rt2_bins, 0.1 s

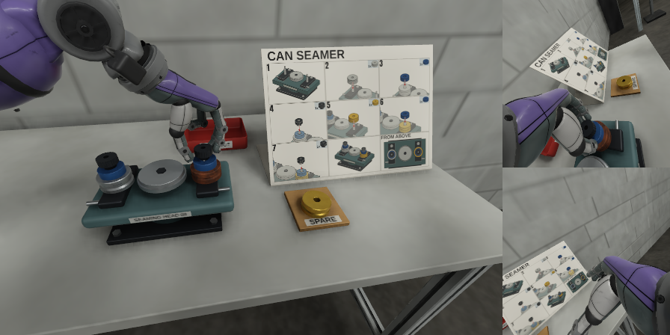R 495 -299 228, 33 77 -56, 91 -42 -4, 96, tips 15 -12 123, 21 106 124, 4 106 125, -13 107 122. L 504 204 137, 0 2 -100, -86 51 1, 36, tips 15 -21 124, 24 -72 126, 6 -72 126, -10 -40 66. Base. Camera 204 25 343, 78 23 -59, 28 -96 0

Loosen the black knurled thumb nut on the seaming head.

0 128 128 128 128 128 128 0 128 128 128 128 128 128 128 128 128 128 128 128 128 129 128 128 129 88 159 128 128 128 128 128 128 128 128 128 128 128 128 128 128 128
